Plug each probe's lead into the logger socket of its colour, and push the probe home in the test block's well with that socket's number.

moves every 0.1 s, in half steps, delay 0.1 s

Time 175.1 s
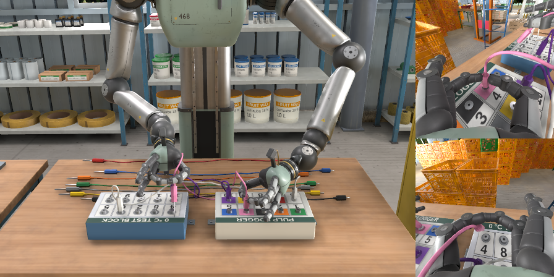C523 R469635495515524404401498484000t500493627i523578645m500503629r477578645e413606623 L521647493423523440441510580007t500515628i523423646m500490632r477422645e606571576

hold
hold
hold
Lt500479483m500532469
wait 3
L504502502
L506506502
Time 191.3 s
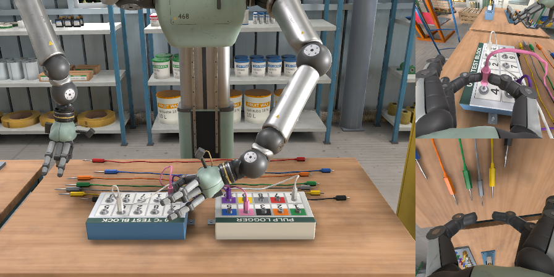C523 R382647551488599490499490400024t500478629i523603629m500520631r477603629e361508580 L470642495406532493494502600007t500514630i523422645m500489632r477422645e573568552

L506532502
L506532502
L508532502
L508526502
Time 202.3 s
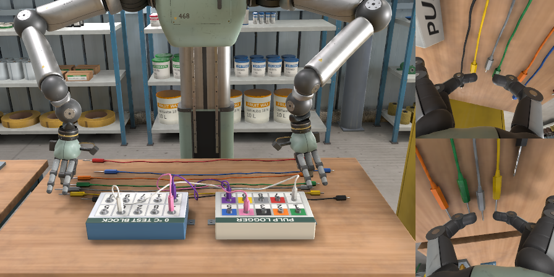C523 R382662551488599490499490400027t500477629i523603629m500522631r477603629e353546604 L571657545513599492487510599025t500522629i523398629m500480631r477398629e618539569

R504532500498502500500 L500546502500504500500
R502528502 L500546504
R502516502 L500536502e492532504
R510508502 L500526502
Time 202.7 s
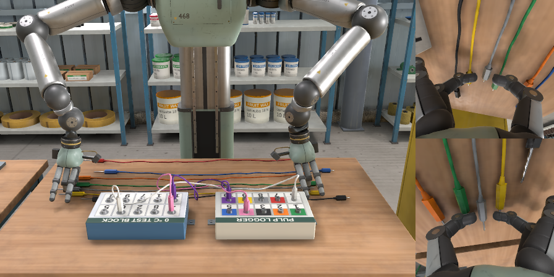C523 R383668551487599490498490401026t500477629i523603629m500522631r477603629e355550603 L571666546513599492490510599025t500522629i523398629m500480631r477398629e615544568

R522506501 L502518502
R530506501 L500508500
R532508501t500498502
R524508499 Lt500500501
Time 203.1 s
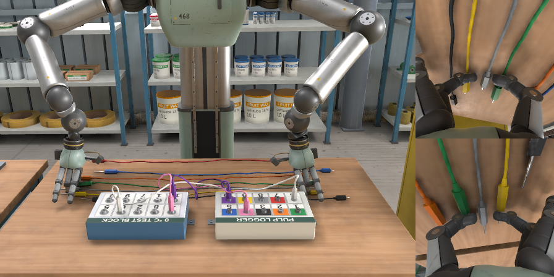C523 R386669551487599490499490400025t500478627i523603629m500522631r477603629e356551602 L571670546513599492490510599024t500522628i523398629m500480631r477398629e615548569

Rt500497504
hold
R506508502t500496504
Lt500499502
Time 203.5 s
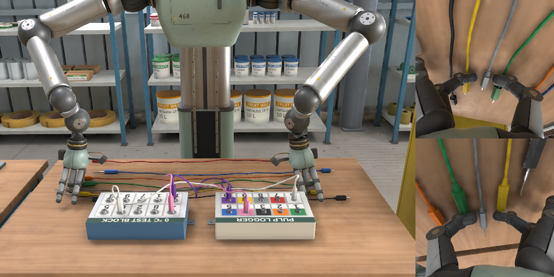C523 R388669551487599491499491400025t500478628i523603629m500522631r477603629e356552601 L571670546513599492490510599024t500522628i523398629m500480631r477398629e615548569

R506504502t500499503m500499500
R506484502t500501501i500499501m500496499r500499501
R504462502t500504499i500495504m500493497r500495504
R496456502t500501500i500501500m500499500r500501500
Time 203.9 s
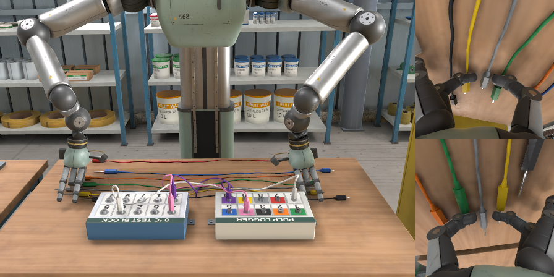C523 R389667551488599491499490400023t500478629i523602629m500519630r477602629e356552601 L571670546513599492490509599024t500521629i523398629m500480631r477398629e615548569

R494468504i500501499m500502501 Lt500500501
R496494502 Lt500501501
R496512500t500499500
R500514502
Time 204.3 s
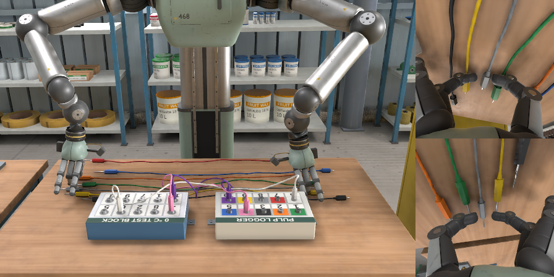C523 R387663551488599490498490401022t500479629i523602629m500519630r477603629e354548603 L571670546513599492490509599024t500521629i523398629m500480631r477398629e615548569

R500504502
hold
hold
R500506500
R498514500
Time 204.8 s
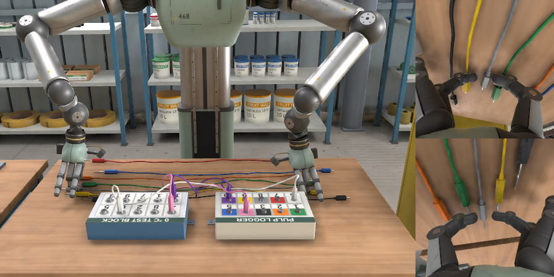C523 R387664551488599490498490401023t500479629i523602629m500520631r477603629e355549603 L571670546513599492490509599024t500522629i523398629m500480631r477398629e615548569

R498520500e506506490
R498520500
R500516500
R502510502
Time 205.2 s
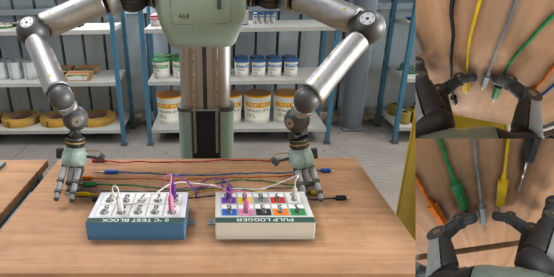C523 R387667551488599490498490401023t500479629i523602629m500520631r477603629e355550601 L571670546513599492490509599024t500522629i523398629m500480631r477398629e615548569

R504504504
R508504504t500499501
R510506502
R512508502
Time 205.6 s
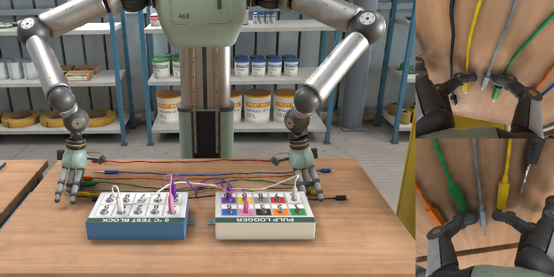C523 R387669551487599490498490401022t500479628i523602629m500520631r477603629e356551601 L571670546513599492490509599024t500522629i523398629m500480631r477398629e615548569

Rt500498502
hold
Rt500497503
hold
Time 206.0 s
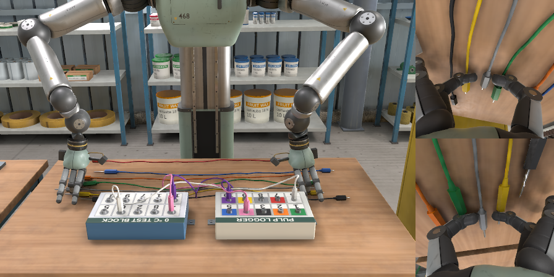C523 R388669551487599491499491400022t500480628i523602629m500520631r477603629e356552600 L571670546513599492490509599024t500521629i523398629m500480631r477398629e615548569

Rt500500502m500498500 Lt500499501m500502500
R504504504t500504501m500495500 L502502500t500495500m500505500
R506502504t500504501 L502500500m500505500
R504502504498502500500t500504501m500495500 Lm500505500
R504502502t500503501m500495500 Lt500497500m500505500
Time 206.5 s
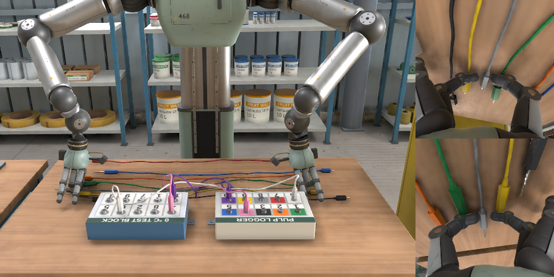C523 R388669551488599491499491400017t500482628i523602629m500517631r477603629e356552600 L571670546513599492490509599019t500519629i523398629m500482631r477398629e615548569

Rt500503501m500495500 Lt500497500m500505500
Rt500503500m500495500 Lt500497500m500502500
Rt500504500m500495500 Lt500498499i500501501m500506497r500501501
Rt500505497i500499501m500491495r500498502 Lt500498498i500502502m500507496r500502502
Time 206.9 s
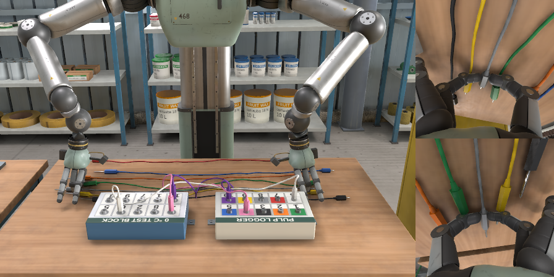C523 R389669551487599491498491400009t500484629i523602629m500512631r477603629e356552600 L571670546513599492490510599012t500516629i523398629m500487631r477398629e615547569

Rt500513491i500496504m500479484r500494505 Li500503503
Rt500520484i500494505m500469471 Li500504503r500503503
Rt500521483i500494505m500468469r500494505 Lt500497499i500502501m500505498r500504503
Rt500523483i500494505m500466468r500494505 Li500501501
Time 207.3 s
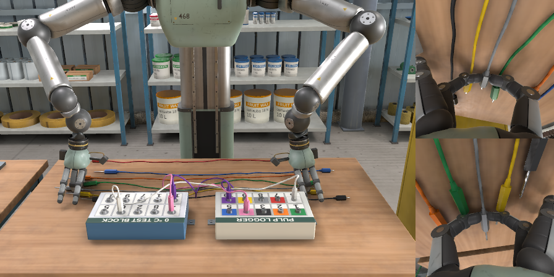C523 R389669551487599491498490400007t500486628i523599632m500511631r477598633e356552600 L571670545513599491490510599010t500516628i523401632m500488630r477400631e615548569

Ri500494505r500494505 Li500501501
Ri500493505r500493505
Rt500522483 Li500501500
Li500501500
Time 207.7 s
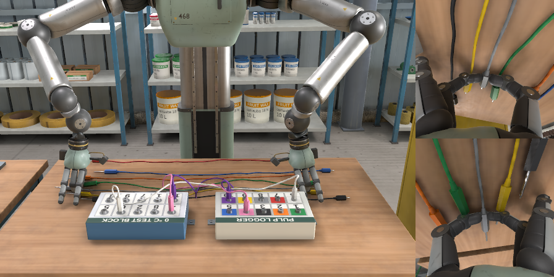C523 R389669551487599490498490401007t500486629i523592638m500511631r477592638e356552600 L571670545513599491490510599010t500516628i523403634m500488630r477403633e615547569

Ri500497502r500497502
Ri500496502r500496502
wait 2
Ri500496502r500497502
R502484500i500495502r500496502 L500482502498498502500
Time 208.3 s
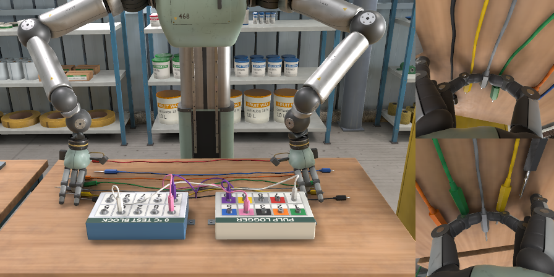C523 R389669551487599490498490401006t500486629i523585642m500511631r477585642e356552600 L571670545513599491490510599010t500516628i523404634m500488630r477403633e615547569

R506460498500500498500 L500458500496496506500
R518436489500500488500t500520485i500495502m500468471 L496442494491494516500t500497499m500506497
R531424481497502480500t500517488i500493503m500472477r500496502 L490432490487490524500
R547422473497502474500t500514491i500493503m500476482r500495502 L482434485485488528500t500496498i500501501m500507496r500501501
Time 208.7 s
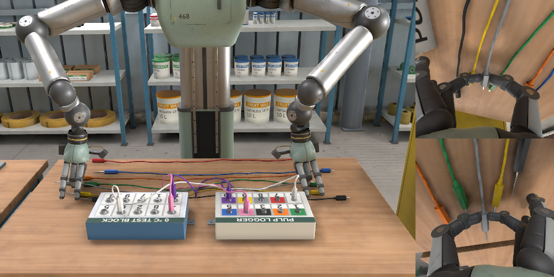C523 R390662550491599490498490401006t500486629i523580644m500511631r477581644e355548602 L570663544508599488487513598009t500516628i523404634m500489630r477403633e620543574

R555432466499502472500t500511494m500481487 L475440477483486531500
R559436458499502470500t500512493i500499500m500480486r500498500 L471444471483486531500t500494498i500501502m500509496r500502502
R563440456499502468500t500513492i500501499m500479484r500499500 L467446469483488531500
R561442458499502470500t500511493i500503499m500481487r500501500 L467450469485488530500t500493497i500502502m500510495r500502502
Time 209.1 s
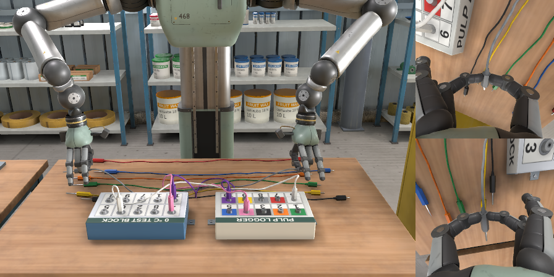C523 R402647542511599488494489401007t500486629i523574647m500510631r477576646e353543602 L565649539488596476474520594008t500516628i523404634m500490630r477404634e629537587

R561444458497502470500 L467452469485486530500t500492496i500501500m500512493
R563446456497502468500r500501499e505494480 L467452469483486529500i500499499m500513493r500502501
R565450454497504466500 L467454469483488529500t500491495i500500499m500514492r500501500
R567450452497502466500 L465458469483488531500i500503502r500501500
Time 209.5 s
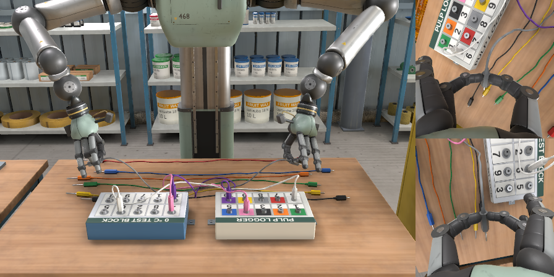C523 R416635532533593487490490401007t500486629i523577645m500510631r477577646e354542599 L558638532471588463460524589008t500515629i523405635m500490631r477406636e633534595

R567454452499502466500 L467460467483486531500m500515491r500501501
R566458450497502466500 L465464465483486531500t500490494m500516490
R566462450497504466500 L463468465483486531500
R566466450497504466500 L463472467483488529500t500489493i500502501m500517489r500502501e494512486
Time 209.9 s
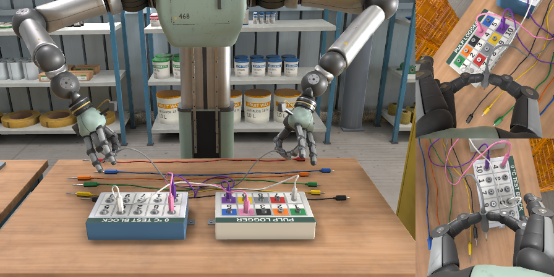C523 R431625521555582484486491401007t500486629i523577645m500510631r477577645e356544594 L550629524457575450447524581008t500515629i523408637m500490631r477407637e634534598

R566468450497502466500 L461476467483488529500
R564472450497502466500 L461480463483486531500t500488493i500502501m500518488r500502501
R564474450497504464500 L461486465483486531500
R562476450497504464500 L461490465481486531500t500487492i500501501m500520487r500501501
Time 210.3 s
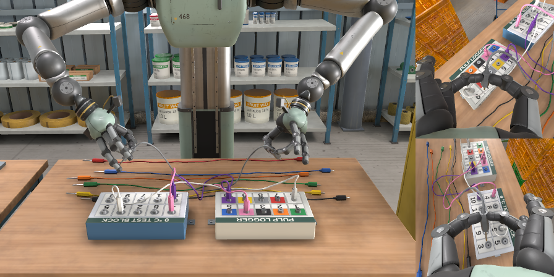C523 R446618510573566482482493402007t500486629i523577645m500510631r477577645e361550588 L541624516448558437435520573008t500515629i523410638m500490631r477409638e632538595

R561480452497502466500e537534467 L461496467481486531500
R561494452497502466500e545540465 L467512471483486531500t500486491i500502501m500521485r500502501
R553510454497504466500e551548468 L475528475483486529500
R537544469499504470500t500512492i500501500m500480485r500501500 L484544485483486529500t500485490m500522484r500502501
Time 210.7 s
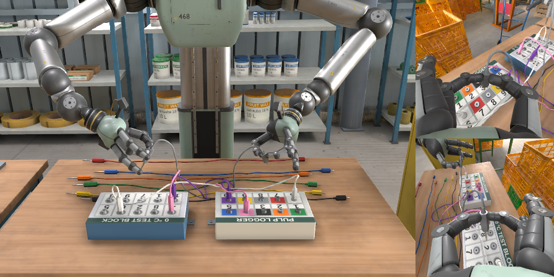C523 R459614498587544480479496402007t500486629i523577646m500510631r477577645e369558581 L533623508444537426424513564007t500515629i523411639m500490631r477411639e627549588

R517574483499504476500 L494556496483486529500
R504578496498502486500t500513492m500479484 L500560504487490520500i500501501m500523483r500501501
R500564502t500511493m500481486r500499500 L500558504t500484489m500524482r500502501e458556493
R500546504 L500546502e470534491
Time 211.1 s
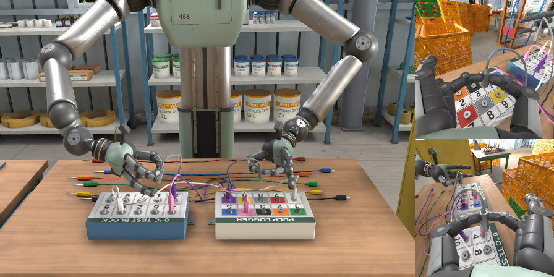C523 R465627493593528478477499403007t500486629i523578645m500510631r477578645e380569578 L532634506445517418417504556007t500515629i523412640m500490631r477412640e616566586

R500532502 L500532502t500483488i500502501m500525480r500502501e480522495
R500516502 L500518502
R500504502 Lt500482488i500502501m500527479r500501501
hold
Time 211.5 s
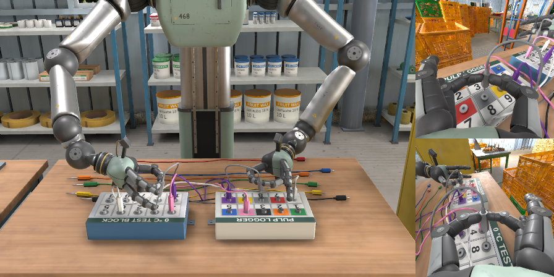C523 R465634493593528478477499403007t500486629i523578645m500510631r477577645e383572576 L532642506446516418417504555007t500515629i523414641m500490631r477415641e612572585

Lt500481487i500502501m500528478r500502501
Lt500480486m500529477
hold
Lt500480485i500502501m500530475r500501501
hold
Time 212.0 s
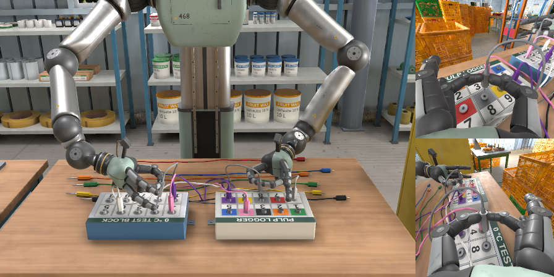C523 R465635493593528478477499403007t500486629i523578645m500510631r477577645e383572576 L532642506446516417417504555007t500514629i523417642m500490631r477417643e612572585

R498498502 Lt500479484i500502501m500531473r500502501
hold
Lt500478484i500502501m500532472
L500500502
Lt500477482i500502501m500533470r500501501
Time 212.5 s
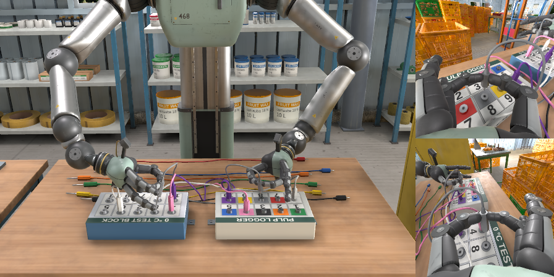C523 R464635493593528478477499403007t500486629i523578645m500510631r477577645e383572576 L532642506446517417417504555007t500514630i523419643m500490631r477419644e612572585

hold
Lt500477481i500502501m500534468r500502501
hold
L500498504
R496502504 L502504508
R492506508 L504508512t500476481i500501501m500535468r500501500
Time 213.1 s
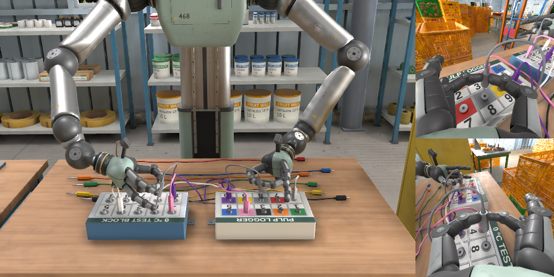C523 R464635493593528478477499403007t500486629i523578645m500510631r477577645e383572576 L532642506446516417417504555007t500514630i523421644m500490631r477421645e612572585

R492508508 L502510510500500502500
R496506506 L500510506
R502506502 L498508500
R502508502 L498508498
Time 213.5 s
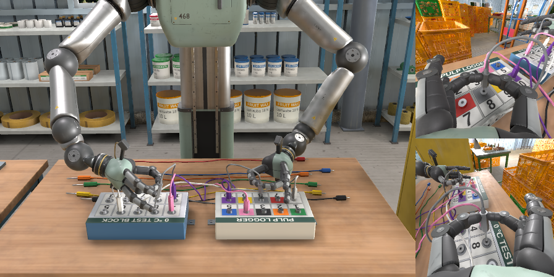C523 R463636494593528478477499403007t500486629i523578645m500510631r477577645e383572577 L532645507446516418417503555006t500514630i523422645m500490632r477422645e611573586

R502506502 L498506498
R502506502 L498506500
R496506504 L500506504
R488506504 L502508508
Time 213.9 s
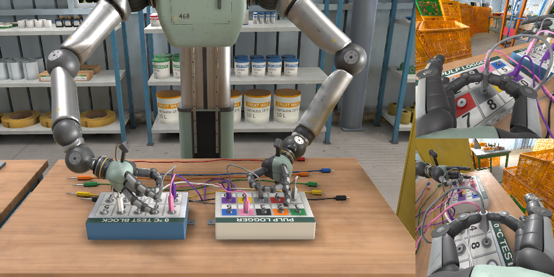C523 R464638494593528478477499403007t500486629i523578645m500510631r477577645e384573576 L532646507446516418417503555006t500514630i523422645m500489632r477422645e610574586

R486506504502500510500 L504506506500500496500
R486506504505500522500t500512493m500479485r500501500 L506504506502500492500i500501500m500536466
R484506507507502530500t500515491m500476481 L508504508502500490500
R484508507507502530500t500517489m500473478 L510506510502498490500
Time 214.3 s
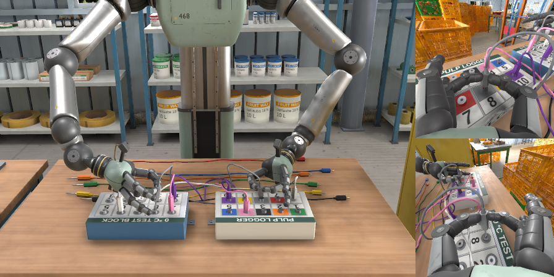C523 R461639494591535478477498403007t500485630i523578645m500510631r477577645e383571576 L532647507446518418417505555006t500514630i523422645m500490632r477422645e610574586

R486508506507500530500t500520486m500471474 L512506510504498488500t500475479m500536465
R488504506505500528500t500522483m500468471 L514506510504500488500
R492500504503500518500t500520485i500499500m500471475r500499501
Rt500522483m500468471 L512504508
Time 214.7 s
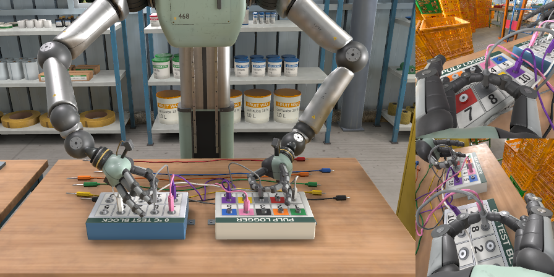C523 R459641495582553479477498403008t500485631i523578645m500511631r477578645e379566575 L533648508448522418417510555006t500514631i523423645m500490632r477423645e612572586

Rt500524480m500466467 Lt500473477m500536464r500499500
Ri500501500
hold
Rr500500499
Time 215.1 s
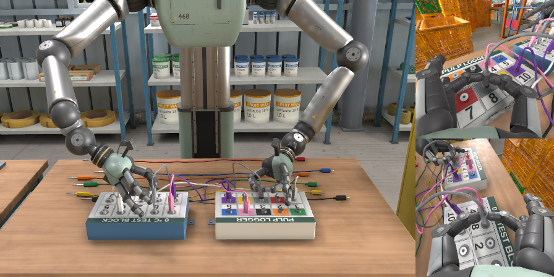C523 R458641495581555479477498403008t500485631i523577646m500511631r477577646e379565575 L533648508448523418417511555006t500515632i523423645m500491633r477423646e612572586

hold
hold
hold
hold
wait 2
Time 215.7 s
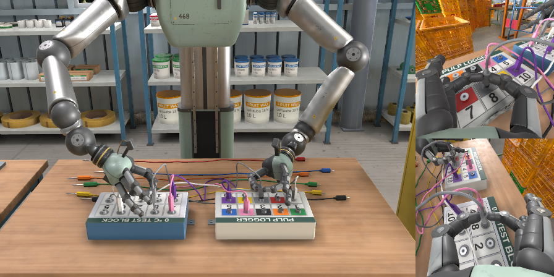C523 R458641495581555479477498403008t500485631i523578646m500511631r477577645e379565575 L533648508448523418417511555006t500515632i523423645m500491633r477423646e612572586

hold
R498508504 L512506506
R498518504 L514510506
R498526504 L516516505
R498530502 L516522505
R496534504502500504500 L516526507e494506496
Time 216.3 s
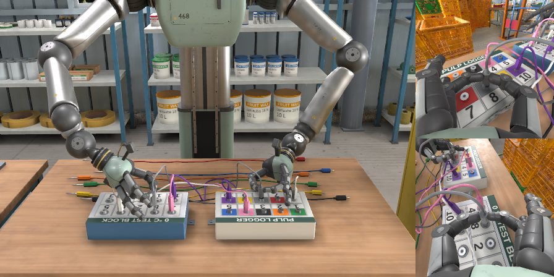C523 R458643495581555479477498403008t500485631i523578646m500511631r477577645e380567575 L533648508448522418417510555006t500515632i523423645m500491633r477423646e611573586

R496534504e512504490 L516530507
R496528504 L514528508
R494524504i500500499m500466469 L514530508
L514532508
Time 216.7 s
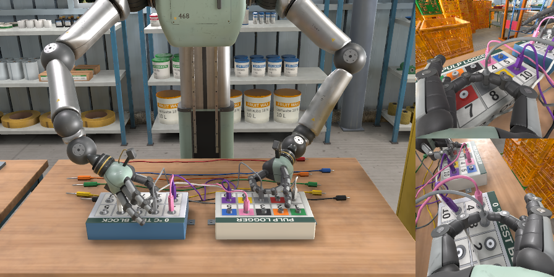C523 R458647495581555479477497403008t500485630i523578646m500511631r477577645e382567573 L533650508448521417417510555006t500515632i523423645m500491633r477424647e610574585

hold
hold
R496516504t500514491m500479487 L512520506t500475480i500497499m500534469r500498499
R498508504t500500501m500499500 L508512506t500486490i500488494m500519484r500488494
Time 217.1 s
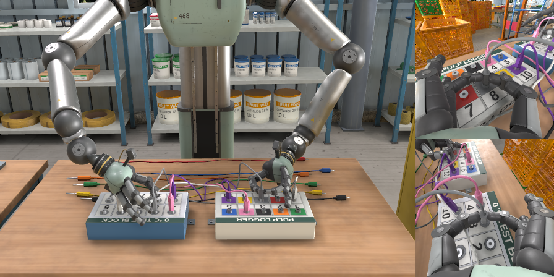C523 R458647495581555479477497403008t500485630i523578645m500511631r477577645e383567573 L533650508448520417417510555006t500515632i523423645m500491632r477424647e610574585

R498504504t500499500m500500501 L506506504t500500495i500482489m500498495r500478487
R500500502m500501500 L504502504t500507498i500481487m500489498r500481489
R504492502t500499500 L506500504t500508499i500486489m500489499r500484489
Ri500501500m500502500r500502499 L508496504t500508500i500491493m500490501r500486489
